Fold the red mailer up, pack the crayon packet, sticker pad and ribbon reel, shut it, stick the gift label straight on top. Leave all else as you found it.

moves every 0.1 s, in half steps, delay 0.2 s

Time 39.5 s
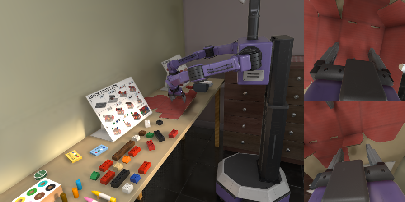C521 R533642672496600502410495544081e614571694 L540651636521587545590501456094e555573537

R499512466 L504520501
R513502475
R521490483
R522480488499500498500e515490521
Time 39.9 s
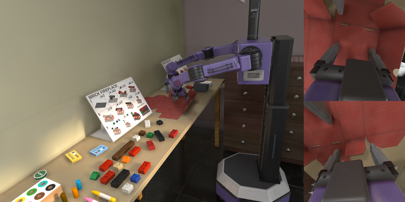C521 R531646667500600500410500543094e610572689 L544652636522586546590500456094e555574537

R525468486495500495500e513490520
R532464484493500488500
R538464482492500483500 L502518501
R546466478491500481500
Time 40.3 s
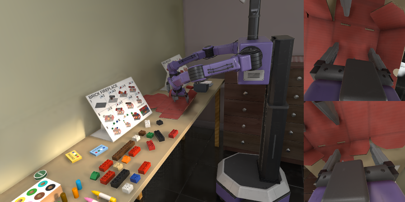C521 R534643664500600500410500544094e612571692 L544652636522586546590500456094e555574537

R551472475491500479500
R555478474490500476500
R558488473488498476500
R558498473488498476500e508502508
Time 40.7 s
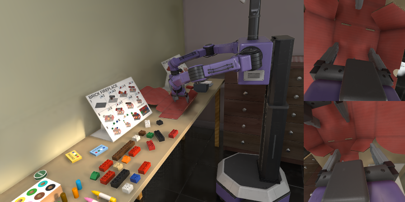C521 R540636661507600496411508544094e613567694 L544652636523586545589500455094e555574537

R558510473491498481500e515506514
R557522474e518514518
R554532478502500501500
R544536483507500512500
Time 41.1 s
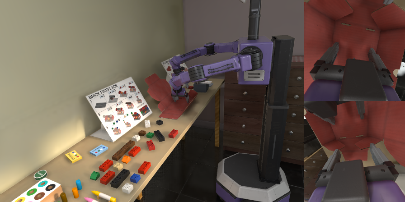C521 R549633657517598491412519543094e615566696 L544652636523586545589500455094e555574537

R523536492510500517500
R501530502508500515495
R485524510507500512500
R478524512506500510488
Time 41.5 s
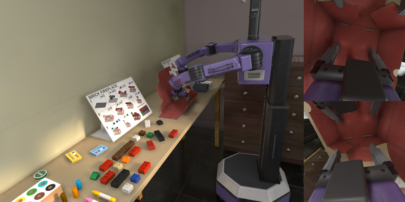C521 R556636654510599495411512543093e620566701 L544652636523586545589500455094e555574537

R480526511504500509500
R485528510504500507500
hold
hold
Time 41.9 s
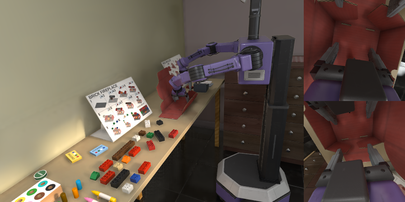C521 R554636655502600499410502544079e621566702 L544652636522586545589500455094e555574537

hold
hold
L484496467493496502500
R499528504497500495500 L468478431488490505467e493462444
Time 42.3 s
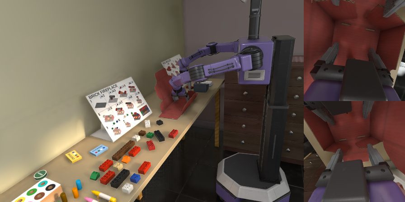C521 R553636655498600501410498544079e621566702 L544652636522586545590500455093e555574537

L447470394483478508500e495446415
L435468378483468508460e500446404
L430478370484460506475
L427484369482456505475
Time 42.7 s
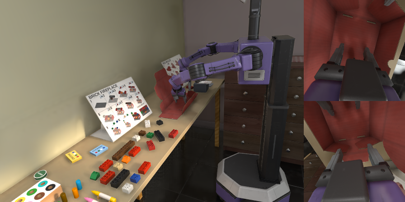C521 R553636655497600501410497544079e621566702 L541650628518589542592500460060e554570531

L415486374482450505500
L402486383484442506489e515460438
L386484395484432506500e511468460
L374486410485428508500
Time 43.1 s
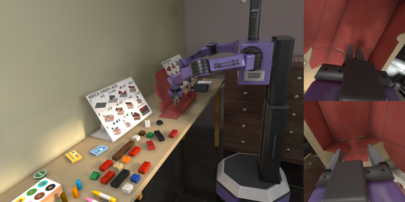C521 R553636655497600501410497544079e621566702 L530646607505593537598502482012e556561516

L368492432488432507500
L369498457490442507500
L384510505493460504500
L406516546
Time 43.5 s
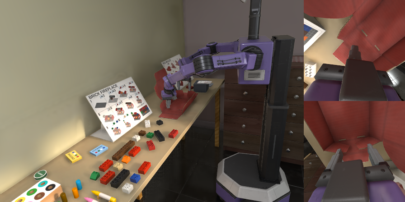C521 R553636655497600501410497544079e621566702 L512643592489595528598505519000e557556511

L455514550e489520561
L502504530e498502516
L538494506e504484478
L554490499e508472465
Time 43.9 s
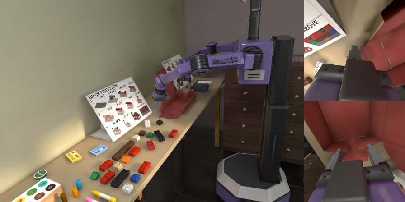C521 R553636655497600501410497544079e621566702 L496645594483596523593508536000e555558523

L572488510e509466467
L586488528e507464481
L589492552e502470507
L578496570e497476532
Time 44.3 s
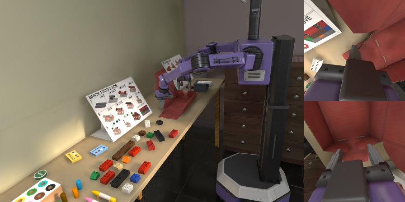C521 R552636655497600501410497544079e621566702 L504643594482596523593509536000e556555519

L559502587e493490556
L538506594
L515510594
L500512587
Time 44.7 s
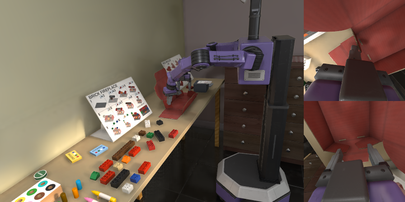C521 R553636655497600501410497544079e621566702 L517641603482596523593509536000e555551522

L492510564
L491508533
L501502482
L510496434501498498500e504482435
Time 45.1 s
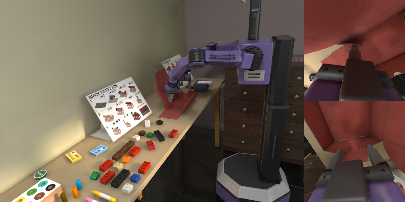C521 R553636655497600500410497544079e621566702 L520642616483596523593508536000e555552534

L515500386497482489500e509480403
L516506353494464477500e514484390
L521512338487440471500e521478396
L530514336483422470500e526472408
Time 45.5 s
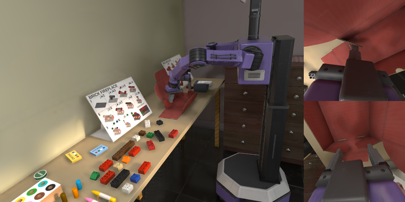C521 R553636655497600500410497544079e621566702 L521641609483596522592507538000e555550527

L548514345479416471500e528470423
L566514361479416471500
L593512391481432478500
L609512429485452486500e527470456
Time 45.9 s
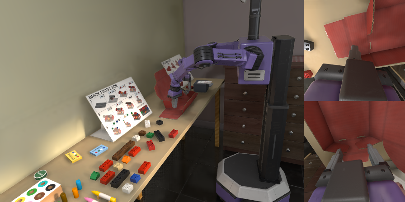C521 R553636655497600501410497544079e621566702 L526643583491599511573499569000e559546512

L600512484e510476493
L572510533495488496500e492488529
L519508557497494497500
L474506563
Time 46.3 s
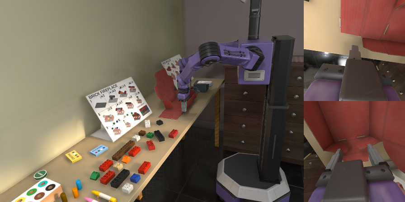C521 R553636655497600501410497544079e621566702 L541644570498600501548499588000e563541504

L446504566
L438504572
L452504588e478520577
L469504603
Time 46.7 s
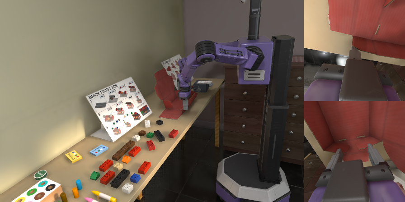C521 R553636655497600501410497544079e621566702 L542645578499600500546501589000e559541513

L490506603
L507508593
L524506575
L531504552e499500539
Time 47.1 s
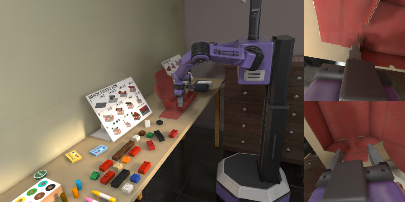C521 R553636655497600501410497544079e621566702 L536644593499600500546500589000e556543526

L495504505e499504498
L446504456500502500500e497514458
L406506413500506500500e499518431
L394510389501514498500e501526415
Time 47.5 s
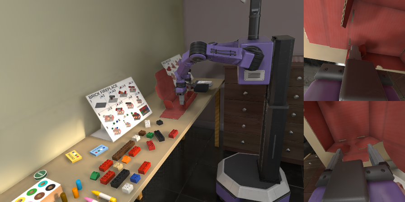C521 R553636655496600501410497544079e621566702 L540645602499600500546501589000e556544534

L392516380501524498500e505528414
L395518379500532500500e508532419
L401520387500534500500e509536432
L413524397498532499500
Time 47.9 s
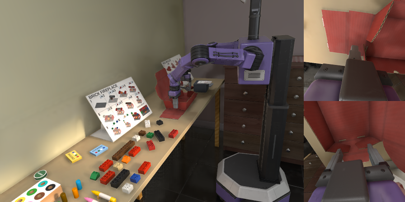C521 R553637655497600501410497544079e622566702 L525645587500600500552500586000e556547522

L430530416498524499500
L449536436
L469540462
L482538482
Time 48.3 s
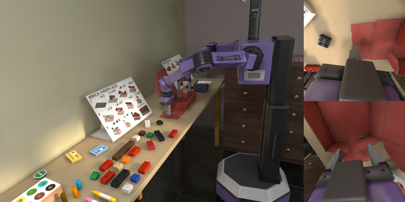C521 R553637655497600501410497544079e621566702 L511648570500600501566500575000e557553513

L491528495
L494516500
hold
hold
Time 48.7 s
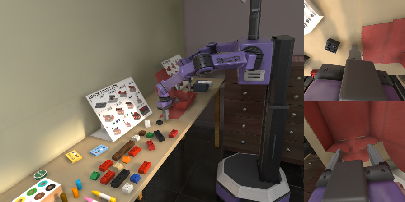C521 R553637655497600501410497544079e621566702 L508654564500600500568500574000e557556512

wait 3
L493506504
L491508504
hold
hold
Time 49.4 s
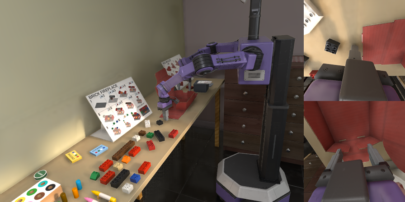C521 R553637655497600501410497544079e621566702 L508654564499600500568500574000e557556513

hold
L508506517500498500500
L519506530500496500500
L519506530501496498500e498500508
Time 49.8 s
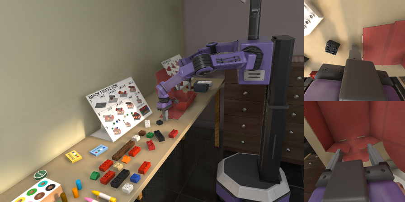C521 R553637655497600501410497544079e621566702 L507655565499600500568500574000e557557513

L512506522
L501504511
L500500508502498501500
L500498508509500511500
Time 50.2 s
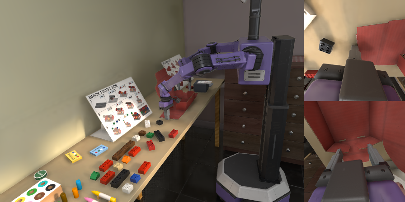C521 R553637655497600501410497544079e621566702 L510655568499600500566501575000e556556514

L498496508521500522500
L497494510529500531500
L497492510532498534500
L499490510533488532500e530498431
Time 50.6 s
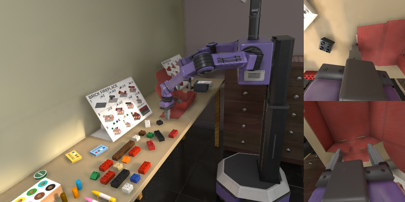C521 R553636655497600501410497544079e621566702 L510654568492600505566501575000e557555511

L503490511534472526500e530502436
L505488512535454510500e524508451
L505488512536444491500
L506484514538456469500
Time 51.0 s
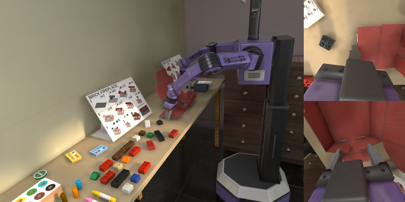C521 R553636655497600501410497544079e621566702 L511652568474594521558498581000e562554500

L505480518538480455500
L508480529534512445500
L512480545528534444500
L522476562517534449500
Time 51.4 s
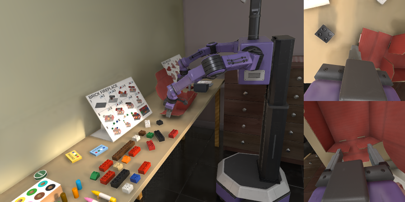C521 R553636655497600501410497544079e621566702 L512650569483593533538475589000e565555495

L527470574504522455500
L529460573489510472500e473486559
L524452563482504489528
R505528505 L522448556479502502500
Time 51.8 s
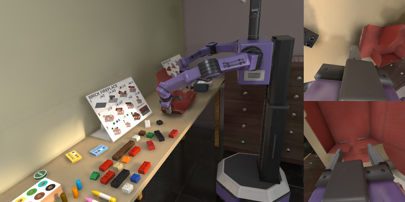C521 R552636655497600501410497544079e621566702 L516646577514590541541457581000e561559500

R507528506500500494490 L522452556477500506540
R507528504 L526462563479500507528
R509528505498500493479 L530474571484500506531
L533484576486500506500
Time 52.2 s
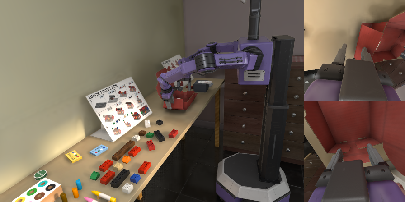C521 R553637655498600501410498544067e621566702 L520637586514594530542466584056e559553508

L534492578488500507503e488478563
L533504574488500505500
R501520502501500498500 L529516566488500505500
L520530547488500505500
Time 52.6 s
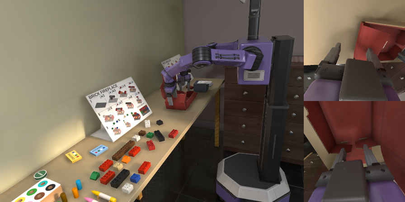C521 R553638655499600500410499544056e622567702 L525634597511597523543475587082e557547517

L511542528486502506500
L504548514483502508500
L499554504478500511490
L496554499476500512500
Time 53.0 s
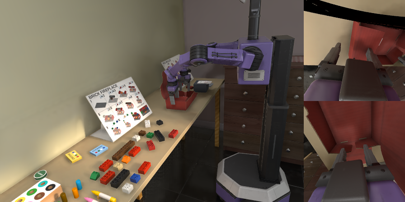C521 R554638655499600500410499544056e621566702 L529638604508598516543482588082e556547527

L495554496473500513489e500510560
L496554499471500513500
R502518501 L496552499471500513488
L495540495476500512500
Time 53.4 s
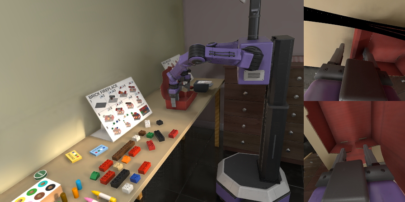C521 R553638655499600500410499544055e621566702 L529647604502600503544496590060e555547536

L493526490483500510477
L489512487493500504500
L490508485502500501490
L491508487510500494490
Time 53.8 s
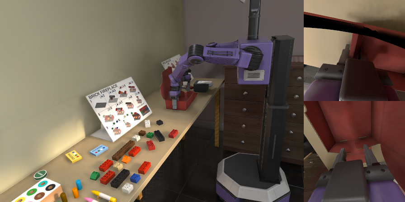C521 R554638656499600500410499544056e622566702 L529652604496600492544510589030e556549545

L494508492515500492490
L495506495512500493490
L495504496507500496493
hold
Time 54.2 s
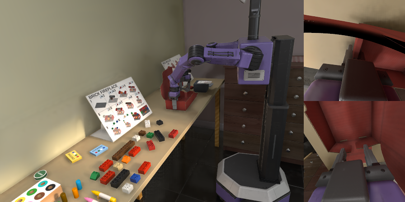C521 R554638655499600500410499544056e622566702 L528652603499600498544502590014e556549541

L495502496
hold
L495502496500500500504
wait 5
L495504496500500500490
L495512496
